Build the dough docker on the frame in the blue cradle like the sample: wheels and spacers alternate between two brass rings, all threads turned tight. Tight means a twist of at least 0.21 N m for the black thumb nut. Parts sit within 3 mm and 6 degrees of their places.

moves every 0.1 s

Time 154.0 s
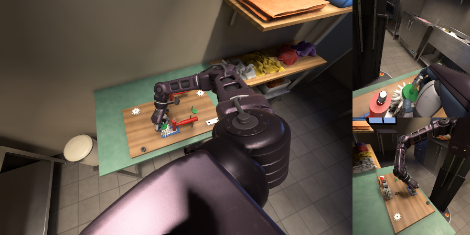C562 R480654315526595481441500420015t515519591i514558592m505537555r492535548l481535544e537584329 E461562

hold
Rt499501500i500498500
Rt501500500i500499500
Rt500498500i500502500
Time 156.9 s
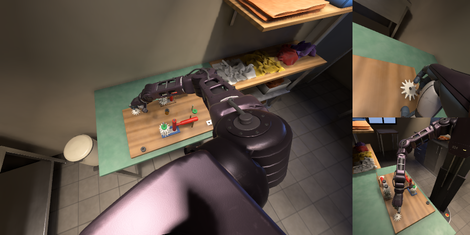C562 R440663346499600495406501534033t513508591i513570592m505537562r492534555l482533550e522587329 E461562

R471518520506527498500
R479518514505520498500
R488513507504511499500
R495507502502505500500
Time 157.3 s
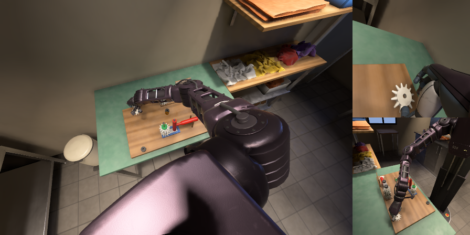C562 R433668352500600500416500555033t513508591i513570592m505537562r492534555l482533550e511595323 E461562

hold
hold
hold
R500505499501501500500
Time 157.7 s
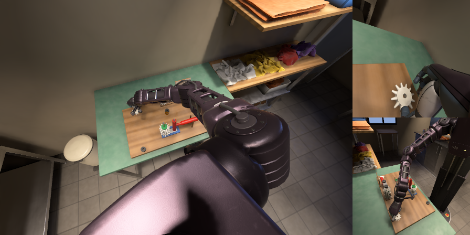C562 R433669352500600500417500556033t513508591i513570592m505537562r492534555l482533550e510595322 E461562

R500511499
R500513499
R500511499
R500508499
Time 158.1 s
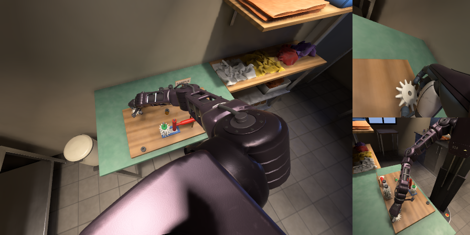C562 R433674352500600500417500556033t513508591i513570592m505537562r492534555l482533550e508597320 E461562

R500505499
R500502499
hold
hold
Rt501510499i501489499
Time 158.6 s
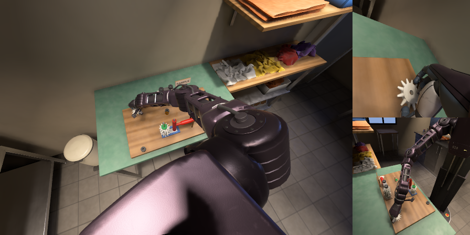C562 R433675352500600500417500556032t513508591i513570592m505537562r492534555l482533550e508598320 E461562

Rt500503500i500497500
Rt500503499i500498499m500500498r500500498l500500498
Rt500503499i500498499m500500497
Rr500500498l500500498
Rm500500498r499500498l500500498
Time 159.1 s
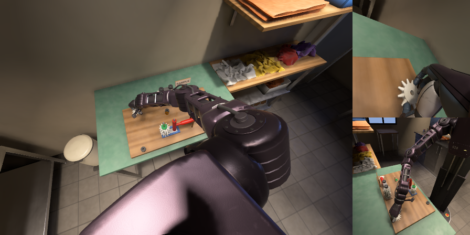C562 R433675352500600500417500556025t513514590i513565591m505537559r492534553l482533548e508598320 E461562

R502495498500498499500m500500498
R506488494500494499500
R514478489500487500500i500498500
R523471482500479500500
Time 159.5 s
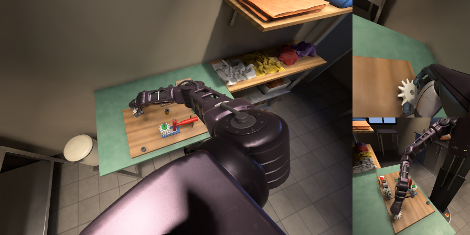C562 R437669349500600501412500547024t513514590i513565591m505537558r491534552l482533547e513596322 E461562

R531465476500472500500
R535464471500467500500e543460524
R536465470499466500500
R537466471499466499500
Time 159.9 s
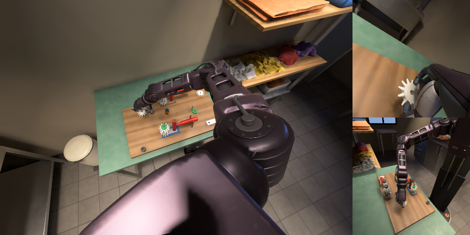C562 R450656339500600502400500506024t513514590i513565591m505537558r491534552l482533547e529582331 E461562

R537467471499465499500
R537468470499464499500
R537469469498464500500
R537471469499464500500
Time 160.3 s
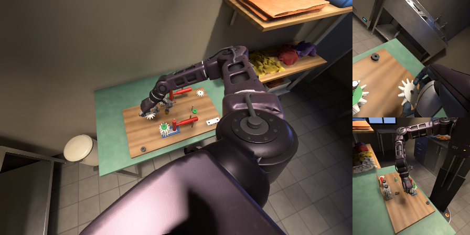C562 R464644328500600501408500460024t513514590i513565591m505537558r491534552l482533547e542571333 E461562

R537474470499464500500
R537479470499464499500
R532488474499468499500
R523500481499477499500
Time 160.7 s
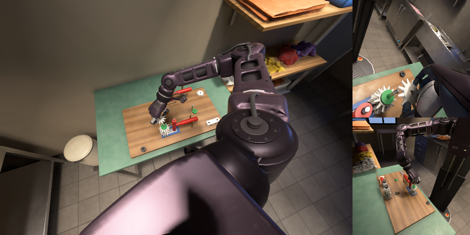C562 R478637318500600501435501424024t513514590i513565591m505537558r491534552l482533547e550567331 E461562

R513506489499487499500
R505505495499494499500
R501502498
hold
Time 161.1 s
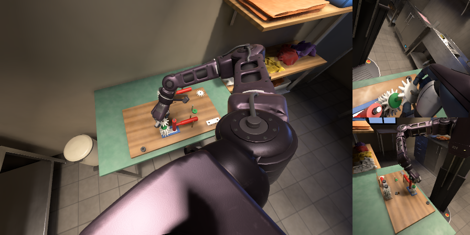C562 R480639316500600500441500419024t513514590i513565591m505537558r491534552l482533547e551568331 E461562

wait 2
R500501499
R500503499
R500505499
R499505499
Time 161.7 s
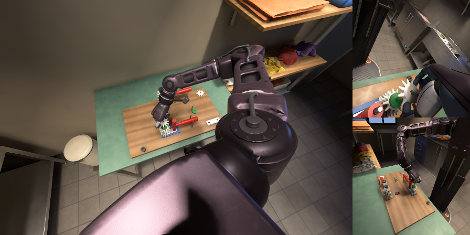C562 R480640316500600500441500419024t513514590i513565591m505537558r491534552l482533547e551568331 E461562

R499506499
R500506499
hold
hold
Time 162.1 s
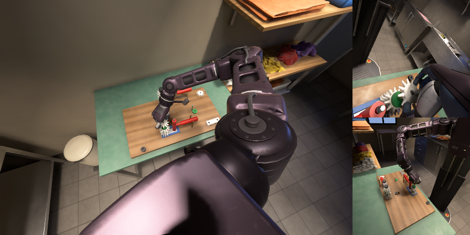C562 R480642316501600500441500419024t513514590i513565591m505537558r491534552l482533547e550569331 E461562

hold
R499503499497500495500
R499508499494500491500
R498514500491500488500e477507505
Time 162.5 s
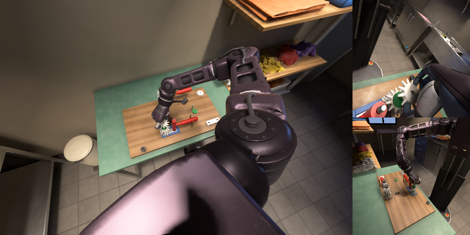C562 R480643316504600498441501419024t513514590i513565591m505537558r491534552l482533547e547571332 E461562

R498518500492500489500m500500501
R498518500495500492500
R500517499r500500501l501500501
R500511499m500500501
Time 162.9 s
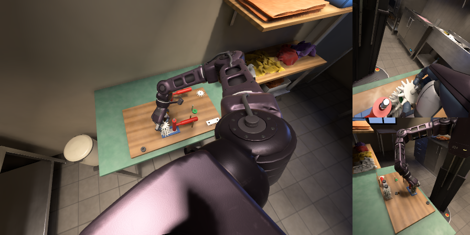C562 R481651316517598488441500419023t513514590i513564591m505537558r491534552l482533547e540575332 E461562

hold
hold
hold
Ri500499500
Rt500499500i500501500m500500501r500500501l500500501
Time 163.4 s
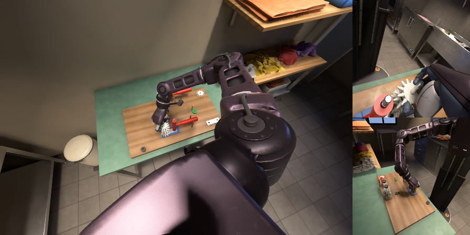C562 R481652316517598488441501419023t513514590i513565591m505537559r491534553l482533548e540575332 E461562

Rt500496501i500503501m500500502r500500502
Rt499495501i499505500m500500503l500500501
Rt499495501i499505500r500500502l500500501
Rt500497500l500500501
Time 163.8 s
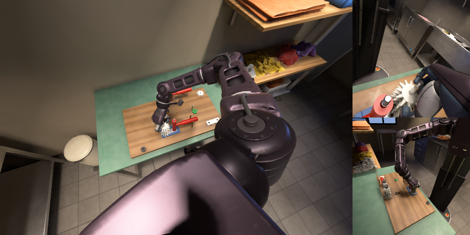C562 R481652316517598488441501419032t512509591i513570592m505537562r491534555l482533549e540575332 E461562

hold
R500498499
R500497499
R500493499
R500488499
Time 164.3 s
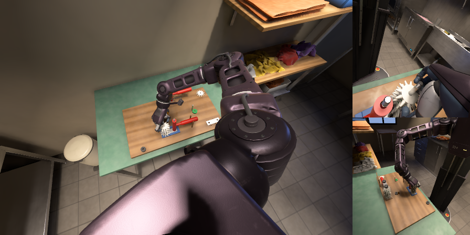C562 R481651316517598488441501419033t513508591i513570591m505537562r491534555l482533550e540575332 E461562

R501478500500503500500
R505471503500508500500
R514469510500520501500
R522473516500531501500
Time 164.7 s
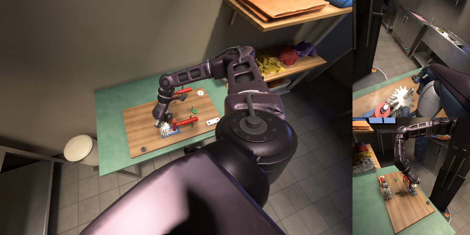C562 R482642317516598488435501424033t513508591i513570591m505537562r491534555l482533550e548569332 E461562

R529482521500540501500
R531492523500543500500
R531502524500544500500
R530507524501544500500
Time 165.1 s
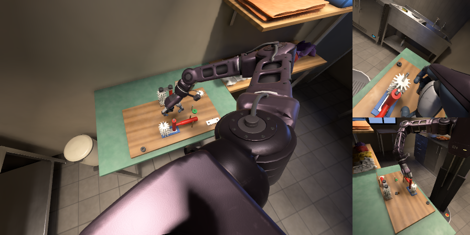C562 R494637326505598481403500474033t513508591i513571591m505537562r491534555l482533550e567562323 E461562

R531511524501544500500
R530512522501541500500
R525512518501535500500
R519511514501528500500
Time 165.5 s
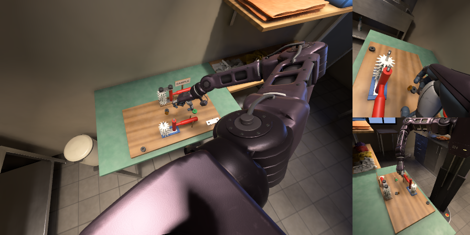C562 R505641335495598482404500529033t513508591i513571591m505537562r491534555l482533550e577558316 E461562

R516510512501524500500
R515510511501522500500
R513509510500521500500
R512509508500519500500
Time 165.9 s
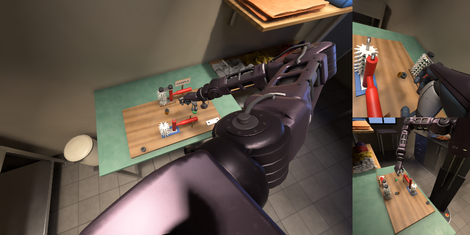C562 R512645340490598485417500556033t513508591i513571591m505537562r491534555l482533550e579557314 E461562

R511509509500518500500
R511509509501517500500
R514512511500521499500
R519517515501528499500
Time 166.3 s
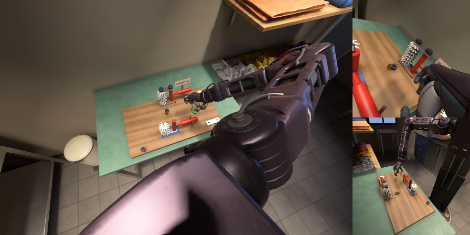C562 R516649343487598488431500572033t513508591i513571591m505537562r491534555l482533550e579557314 E461562

R522524518501534500500
R521533518501534500500e488519509
R518538515501529500500
R510536510501518500500
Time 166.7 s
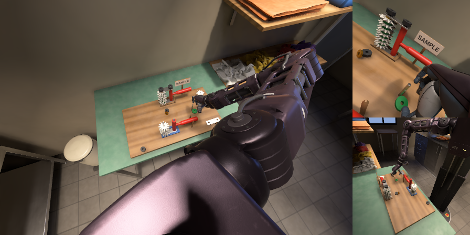C562 R524659350483598494466500594033t513508591i513571591m505537562r491534555l482533550e575564317 E461562

R505530503
R501516500500502499500
hold
R499500500
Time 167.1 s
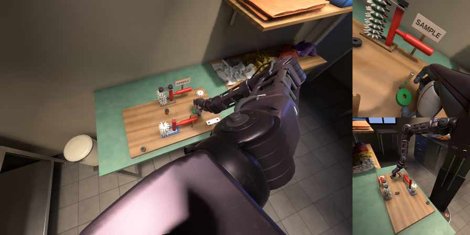C562 R526669352483598496477500597033t513508591i513571591m505537562r491534555l482533550e572569318 E461562

hold
R499500500t500503500i500497500
R499504499i500498500
R498510499t500504499i500496499m500500499r500500499
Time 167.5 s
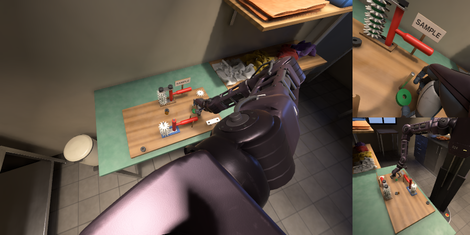C562 R526669352483599496477500597030t513510591i513569592m505537562r491534555l482533550e572569318 E461562

R497513499i501496500m500500501r500499500
R497512500i500496500m500499500
R497509499t500499500i500499500m500500501r500500501
R498505499t500501500i500499500
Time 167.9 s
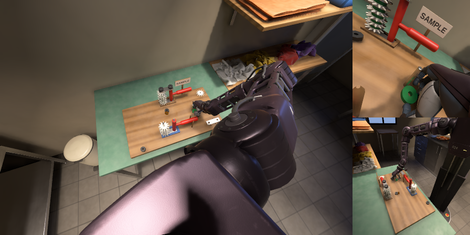C562 R525674352483598496477500597025t513512590i513565591m505536562r491533555l482533550e570573318 E461562

R499502499t501501500i500501500
hold
Rt501501500
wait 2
Rt501508500i501492500
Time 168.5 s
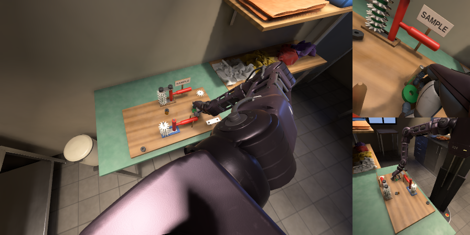C562 R525675352483599496477500597024t514514590i513565591m505537563r491534556l482533550e569574318 E461562

Rt501511500i502488500
Ri501489500
Rt500502501i499500500
Rt499498499i500498498m500500498r500500499
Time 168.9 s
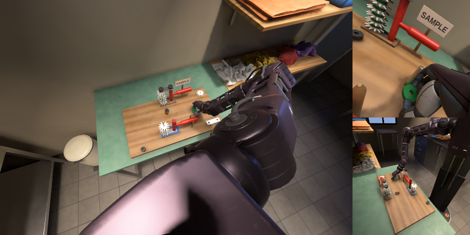C562 R525674352483599496477500597015t514520591i514559592m505537563r491534556l482533550e569574318 E461562

Rt499499498i501496497m500500497r500500497l501500498
Ri501495498
Rt500504499i501495499m500500497r500500497l501500498
R499498499l500500498
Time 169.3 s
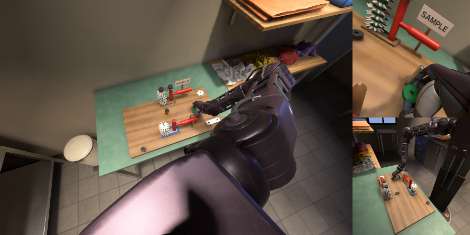C562 R525675352483599496477500597016t514518590i514557591m505537560r491534553l482533548e569574318 E461562

R500496499m500500497r500500498
R502492499r500500498l500500498
R503485498m500500497r500500498
R503478497
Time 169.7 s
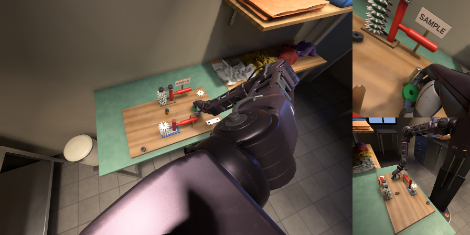C562 R526672351483599496477500597015t514519590i514558591m505537556r492533551l482533545e571572318 E461562

R502470497m500500498r500501498l500501498
R499466497500498500500
R494467494500491500500m500501498
R486472489500482500500
